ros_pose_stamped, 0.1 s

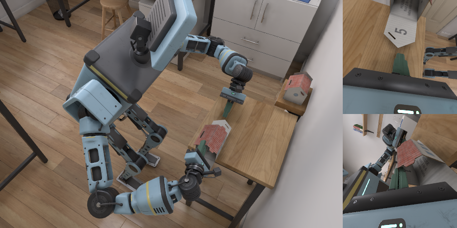R 482 -104 114, -18 97 -14, 58 -1 -81, 1. L 492 143 35, 0 -72 -69, -100 0 0, 0. Base. Camera 629 -643 1006, -30 54 -79, 87 48 0
right_pose: {position: {x: 0.4816, y: -0.1045, z: 0.1142}, orientation: {x: -0.697, y: -0.289, z: -0.139, w: 0.642}}
right_gripper: {position: 0.0008}
left_pose: {position: {x: 0.4918, y: 0.1429, z: 0.0350}, orientation: {x: 0.653, y: -0.648, z: 0.277, w: 0.278}}
left_gripper: {position: 0.0000}
base: {forward: 0.0000, left: 0.0000, turn_left: 0.000}

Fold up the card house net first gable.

right_pose: {position: {x: 0.4815, y: -0.1044, z: 0.1141}, orientation: {x: -0.696, y: -0.289, z: -0.140, w: 0.642}}
right_gripper: {position: 0.0000}
left_pose: {position: {x: 0.4927, y: 0.1308, z: 0.0250}, orientation: {x: 0.653, y: -0.648, z: 0.276, w: 0.278}}
left_gripper: {position: 0.0004}
base: {forward: 0.0000, left: 0.0001, turn_left: 0.000}
